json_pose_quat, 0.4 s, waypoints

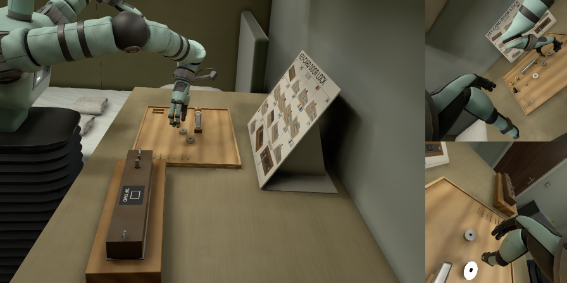R 527 -118 889, -1 -1 -100, -45 -89 1, 38, tips 13 14 104, 20 65 105, 6 65 106. L 384 133 1084, 0 0 -100, -100 0 0, 81, tips 13 10 103, 18 -89 104, 3 -90 105. Base. Camera 474 -1218 1327, 13 90 -41, 99 -12 5
{"right": {"position": [0.527, -0.118, 0.889], "rotation": [0.004, 0.973, -0.232, -0.003], "gripper": 0.038, "thumb": [0.013, 0.014, 0.104], "index": [0.020, 0.065, 0.105], "middle": [0.006, 0.065, 0.106]}, "left": {"position": [0.384, 0.133, 1.084], "rotation": [0.002, -0.707, 0.707, -0.001], "gripper": 0.081, "thumb": [0.013, 0.010, 0.103], "index": [0.018, -0.089, 0.104], "middle": [0.003, -0.090, 0.105]}, "base": [0.000, 0.000, 0.000]}

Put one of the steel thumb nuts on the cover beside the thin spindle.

{"right": {"position": [0.540, -0.077, 0.864], "rotation": [-0.001, 0.982, -0.190, 0.001], "thumb": [0.012, 0.014, 0.105], "index": [0.020, 0.064, 0.105], "middle": [0.006, 0.065, 0.105]}}
